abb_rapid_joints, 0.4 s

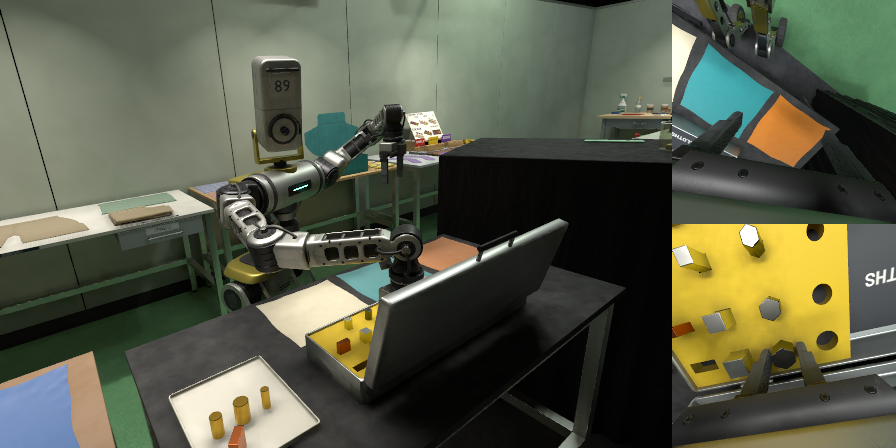R joints 80 34 -73 57 77 -96 44, 578 -282 70, 0 0 -100, 37 93 0, 35. L joints 154 67 -119 121 125 -104 52, 299 280 282, 0 0 -100, 0 100 0, 110. Torso joints 359. Base. Camera 855 -955 557, -52 80 -31, 85 53 -6
T_ROB_R: MoveAbsJ [80.5,33.7,-72.8,57.5,77.1,-95.8,43.9], vmax, fine, tool0;
T_ROB_R: g_MoveTo 34.7;
T_ROB_L: MoveAbsJ [153.7,66.8,-119.3,120.9,125.4,-104.4,52.4], vmax, fine, tool0;
T_ROB_L: g_MoveTo 110.0;
Set_torso [358.6];
Set_base [0.0,0.0,0.0];

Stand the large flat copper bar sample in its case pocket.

T_ROB_R: MoveAbsJ [83.8,36.1,-71.0,59.9,78.0,-100.6,42.4], vmax, fine, tool0;
T_ROB_R: g_MoveTo 37.7;
T_ROB_L: MoveAbsJ [153.7,66.7,-119.2,120.9,125.5,-104.4,52.5], vmax, fine, tool0;
